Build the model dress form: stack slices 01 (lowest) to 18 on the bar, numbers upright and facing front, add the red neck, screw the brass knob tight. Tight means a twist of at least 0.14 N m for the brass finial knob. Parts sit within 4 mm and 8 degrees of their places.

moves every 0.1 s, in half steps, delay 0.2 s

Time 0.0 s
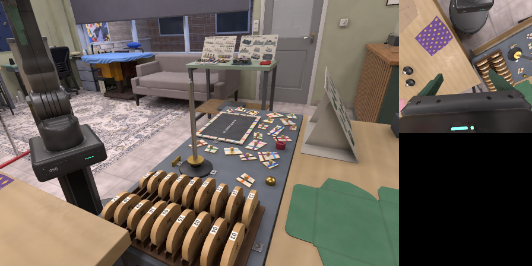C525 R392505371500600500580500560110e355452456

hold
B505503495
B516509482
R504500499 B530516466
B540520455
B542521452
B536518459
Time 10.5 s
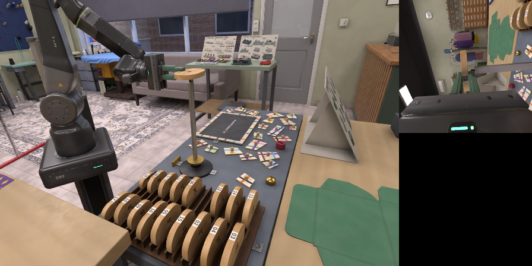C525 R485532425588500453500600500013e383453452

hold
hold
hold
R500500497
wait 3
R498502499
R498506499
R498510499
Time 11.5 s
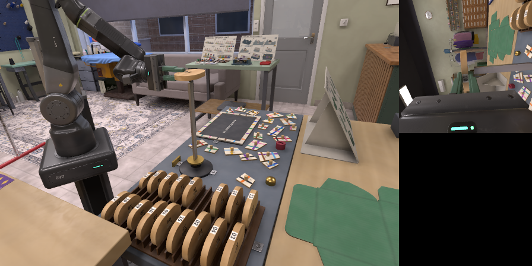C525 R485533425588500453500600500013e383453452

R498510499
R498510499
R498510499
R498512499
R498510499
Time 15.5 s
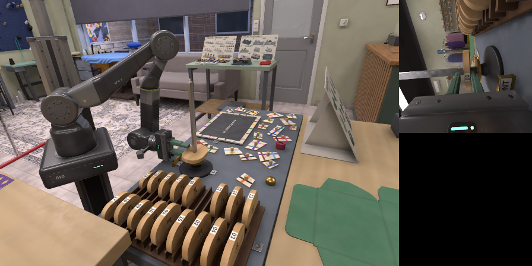C525 R484600425588500453500600500024e465515474

R489504504
R489504504
R488504505
R486502507
R485498506
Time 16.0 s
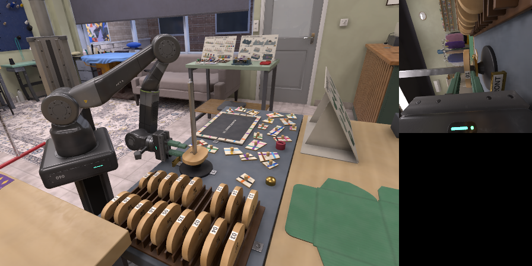C525 R482602427588500453500600500024e465517476

R486482501503500503500
R490464494506498508500
R494448476511498518500
R499442457516498527500
R508450441523498535500
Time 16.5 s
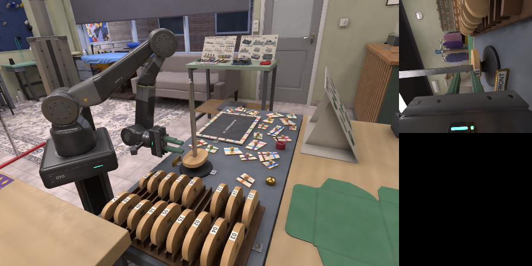C525 R479597427589506454495600503024e463513478

R515466429529496540500
R524478413529496543500
R530484400527496546500
R531486392525496545500
R525488390525494542500
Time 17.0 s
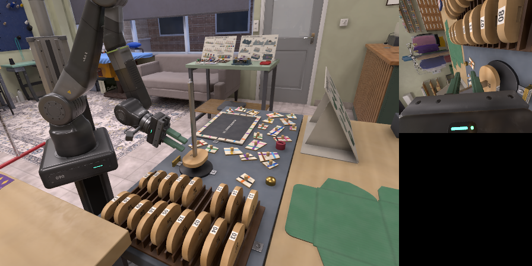C525 R484587408581544462462590523024e432472448

R514494397522496539500
R508500407519500537500
R504502415519500537500
R504510406519500542500
R503514398520502548500
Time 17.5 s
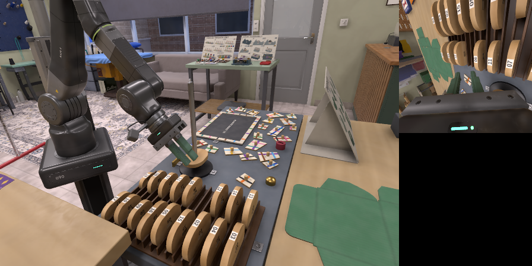C525 R490585381560576476433564537024e414463431

R504518396520502551500
R507516399520500551500
R506516403520500548500
R503516410518500541500
R500518429512500529500
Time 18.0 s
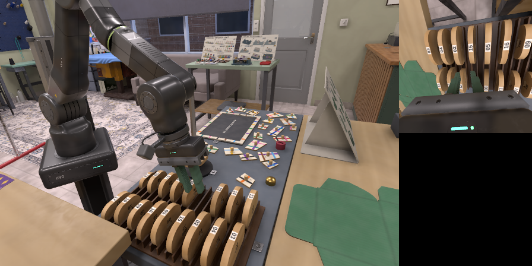C525 R492589351516598493413518545024e429479410

R499520452507500519500
R497512476502502510500
R498504493
R499498502500500500500
hold
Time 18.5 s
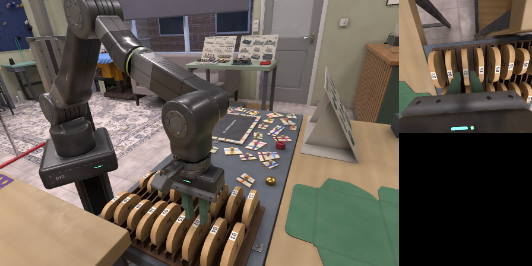C525 R492593339500600500412500547024e437491400

hold
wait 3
R497496503
hold
hold
hold
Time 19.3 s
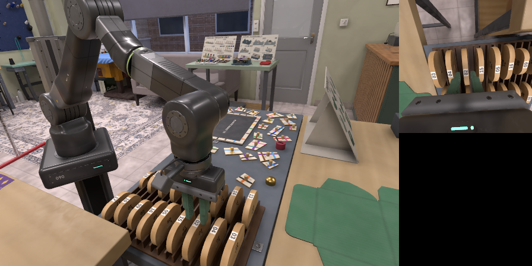C525 R492593339500600500412500547024e437491400

R497514500
R496530499
R496534499
R497526500
R496516502
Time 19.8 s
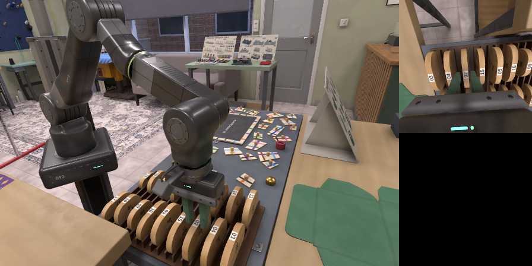C525 R492598339500600500412500547024e438492399

hold
R497498500
hold
R499498502500500500476
hold
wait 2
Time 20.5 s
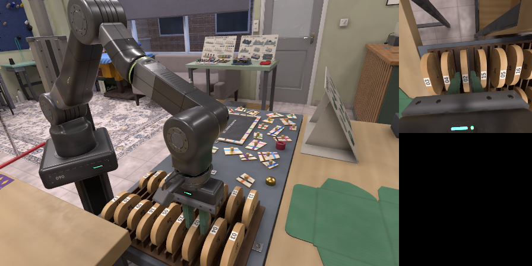C525 R492601339500600500412500547024e439494398

hold
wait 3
R497466500
R497432500
R497402500
R497394503498500496500
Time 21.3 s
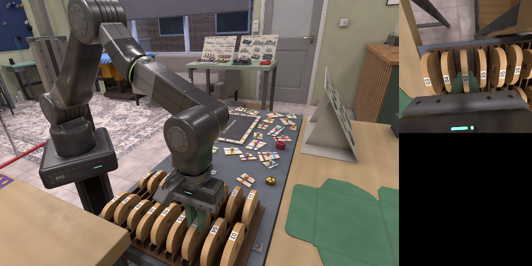C525 R492599339500600500412499547013e438493399

R498394521494498482500
R494404545489496467500
R494422563484496457500
R496440573485498453500
R495448577483498452500
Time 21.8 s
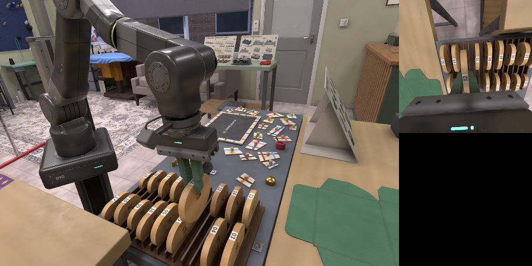C525 R492573344513599496412513545013e426477409

R492448580482498450500
R490442583482498450500
R490434583482498450500
R490428586480500452500
R487424589479500453500
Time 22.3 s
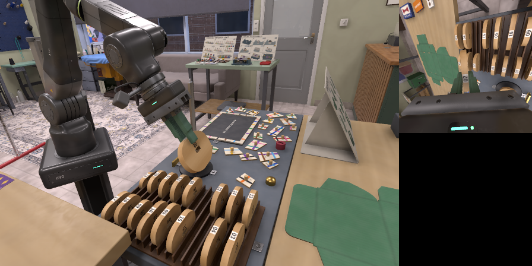C525 R490556367558579480429561536013e397457433

R486422593478500452500
R488422595478500452500
R489434593479504456500
R489444590481506460500
R491454594479508463500
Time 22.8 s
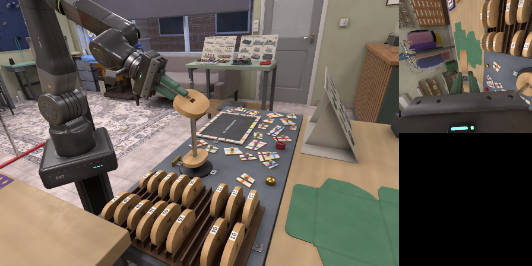C525 R487538388583546468460589523013e377452446

R493464604479508463500
R497480605479508469500
R502494596481508476500
R506512570487506484500
R508528541494502492500
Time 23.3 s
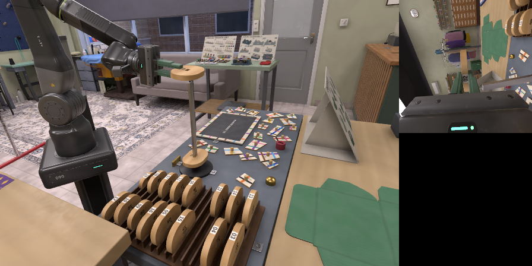C525 R484528417589507455494600505013e373452449

R506528515
R502514504498498499500
hold
hold
hold
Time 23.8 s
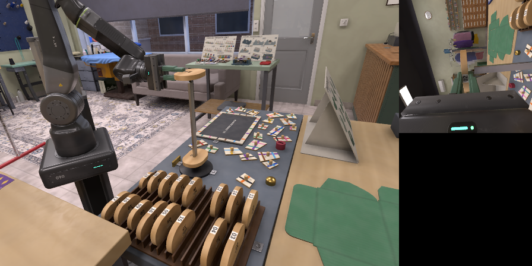C525 R485532425588500453500600500013e383453452

hold
hold
R501502496
hold
hold
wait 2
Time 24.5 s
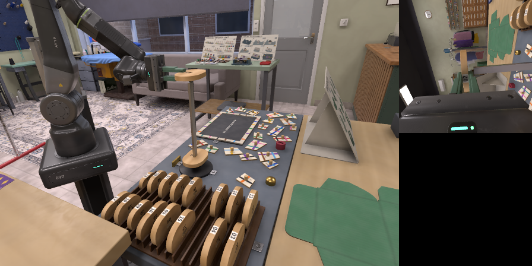C525 R486533425589500454500600500013e384453452

R498502499
R496506499
R496510499
R498510499
R500510500
R498510499
R498510499
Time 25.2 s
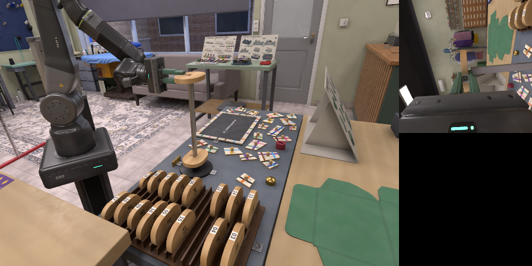C525 R485535425589500454500600500013e386453452

R498510499
R498512499
R498510499
hold
hold
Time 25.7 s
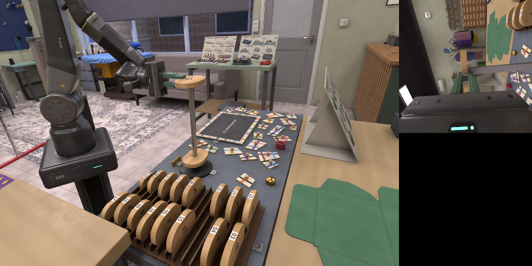C525 R485538425589500454500600500013e391454454

R498500499
hold
R498506499
R498534499
R498566499
R500588500
R500598500
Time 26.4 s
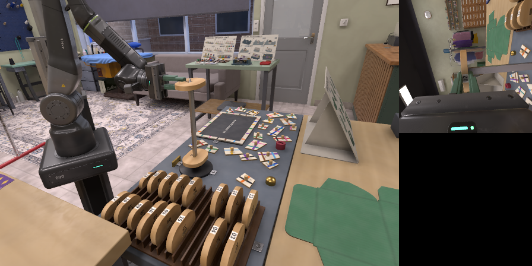C525 R485541425589500454500600500013e396455455

R498604499
R498604499500502500500
R498604499
R497602497
R497598497
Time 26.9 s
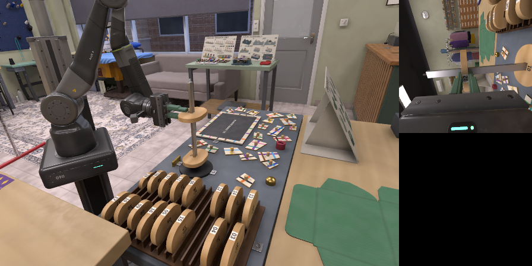C525 R486570425588500453500600500013e441480467

R498590499
R498574499
R498556499
R498530499
hold
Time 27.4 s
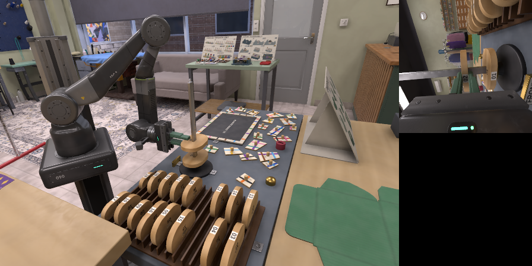C525 R485592425588500453500600500013e460504471

hold
hold
hold
R498498499500500500511
hold
hold
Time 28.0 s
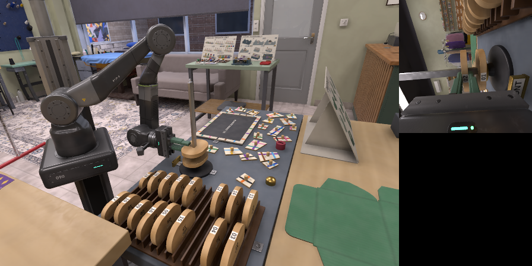C525 R485596425588500453500600500013e462509472

hold
hold
hold
R494502500
R490502505
R488504505
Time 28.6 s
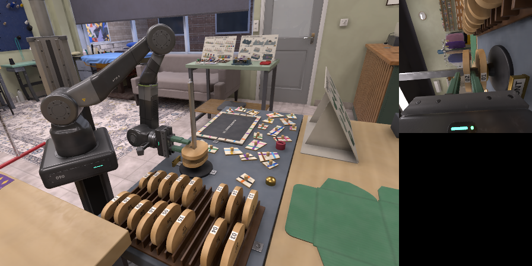C525 R485596425588500453500600500024e462509472

R488504505
R489504504
R489504504
R488504505
R488502505
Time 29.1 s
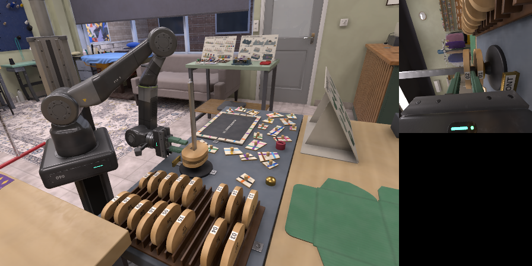C525 R483598426588500453500600500024e463512475

R488502505
R486500504
R485486503503498503500
R485470496506498508500
R489456475516498519500
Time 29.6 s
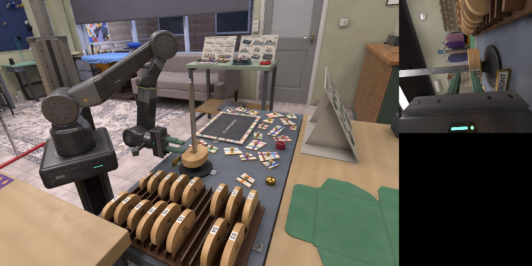C525 R480598428588501453499600500024e463514478

R496452455524498528500
R505460436527498536500
R516474422526498543500
R532486409525498545500
R546492403522498542500
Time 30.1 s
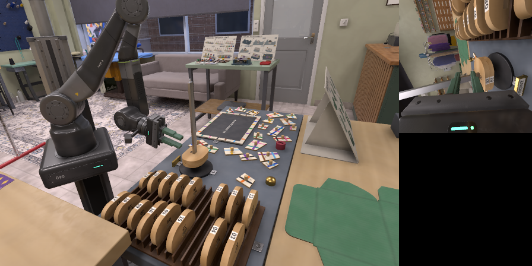C525 R480588417586529457476596518024e445483460

R551494399522496539500
R550494398523496535500
R547494395524496533500
R545498397524494536500
R538504393523496541500
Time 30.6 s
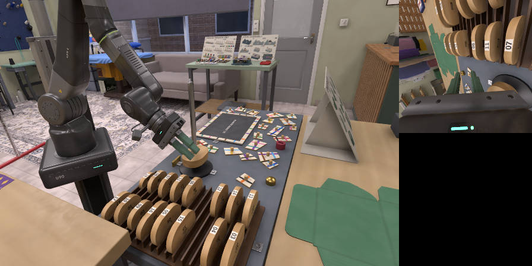C525 R493586390570564469445576534024e419465436

R529510388522500542500
R525512387521500547500
R525512390521500547500
R525512390518500547500
R526510391515500544500
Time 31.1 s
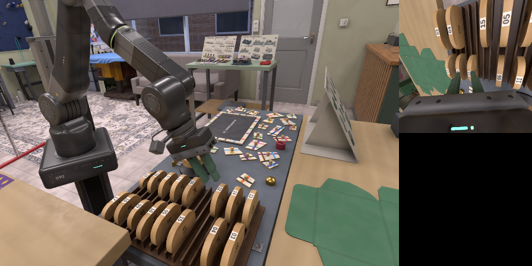C525 R504588358536593489419537545024e429476414

R526508399510500540500
R521508410508500533500
R516514432506498524500
R510520454504498514500
R505512478502498507500
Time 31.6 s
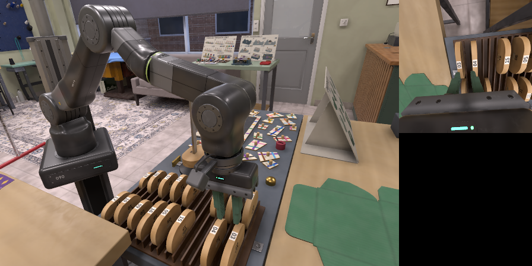C525 R510592332503600499412503547024e446504396

R500502494
hold
hold
hold
hold
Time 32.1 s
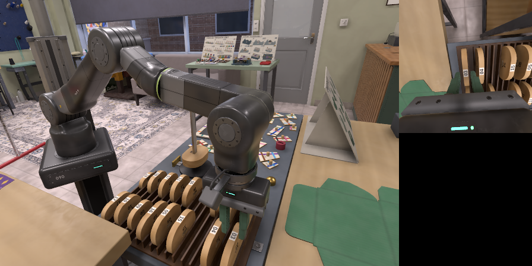C525 R511593329500600500411500546024e448510394

hold
R496496502
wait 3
R497514503
R497528503
R497532500
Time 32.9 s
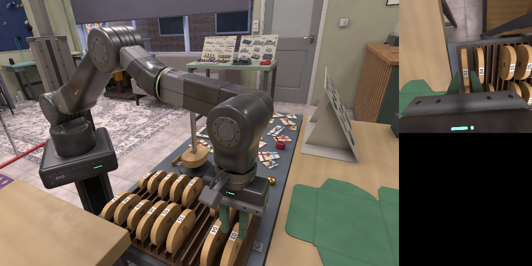C525 R511593330500600500411500546024e448510394

R497524500
R497514500
hold
hold
hold
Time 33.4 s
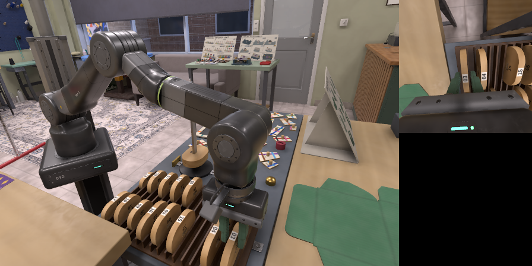C525 R511600330500600500411500546024e449512393

hold
R499496502500500500476
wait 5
R496466502
R497428500
R497396500
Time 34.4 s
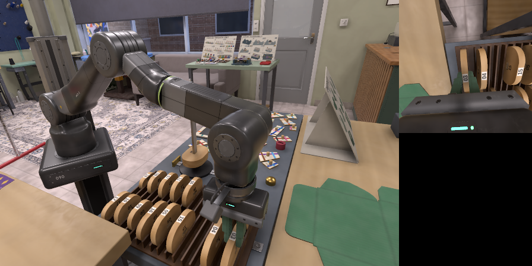C525 R511600330500600500411500546013e449512393

R495388506498500496500
R492390528494498479500
R487400552489496464500
R481418575485496453500
R476438590485496450500
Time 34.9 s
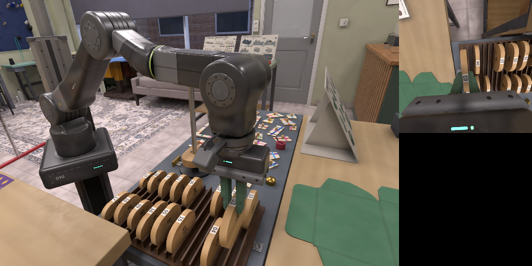C525 R510576332506600498411506546013e443498398

R470446598483498449500
R466444599483498449500
R463438600482498450500
R464434598480500452500
R465428597479500453500
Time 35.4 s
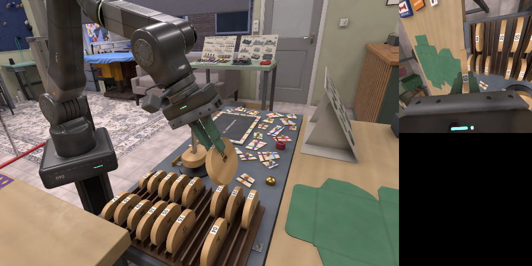C525 R503556358553583483426556538013e409462426

R465426597481500455500
R466430599479500456500
R466434602479502456500
R467442603478504458500
R468450606478506461500
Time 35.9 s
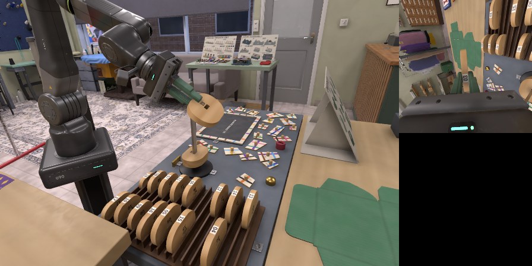C525 R494538384582549470457587524013e382453444

R469462610480508462500
R472472613479510463500
R482484608479510469500
R491498597483508477500
R500516568488504487500
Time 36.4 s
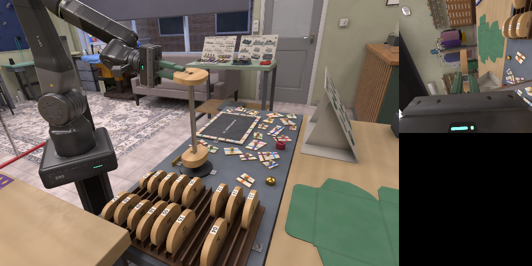C525 R486528410589515458488599509013e370452449

R505530538
R507524514498500496500
R505510504
hold
R500498500500498500500
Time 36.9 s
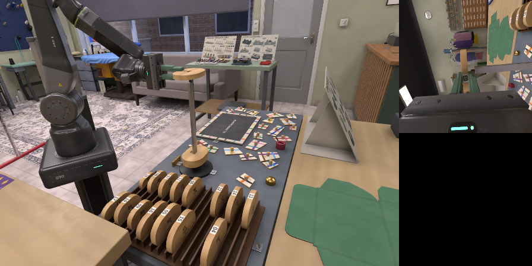C525 R485532425588500453500600500013e382453452

hold
hold
R498500499
hold
R498502499
R498506499
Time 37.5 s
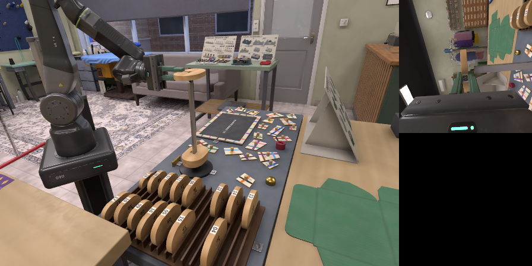C525 R485532425589500454500600500013e383453452

R498510499
R498510499
R498510499
R498510499
R498510499
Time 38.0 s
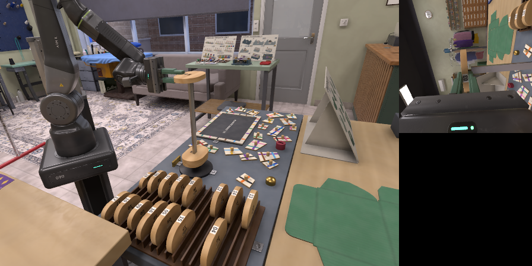C525 R485535425589500454500600500013e386453453

R498510499
R498510499
R498512499
R498510499
hold
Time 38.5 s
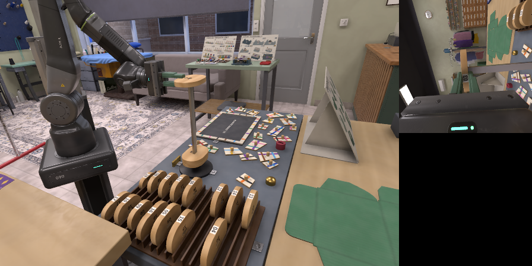C525 R485538425589499454501600500013e391454454

hold
R497530500
R498560499
R499584502
R497592500
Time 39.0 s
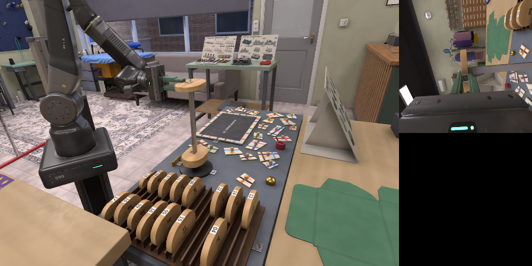C525 R485545425589500454500600500013e401457456

R498598499
R498598499
R497598500500502500500
R497598500
R497594500
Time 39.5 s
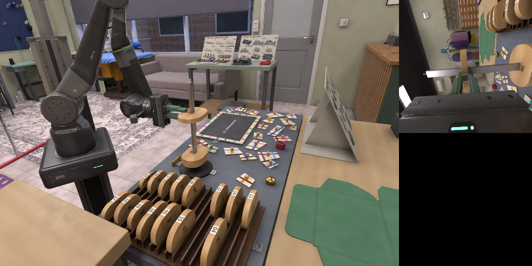C525 R485570425588500453500600500013e438478466

R498586499
R498570499
R496554499
R496530499
hold
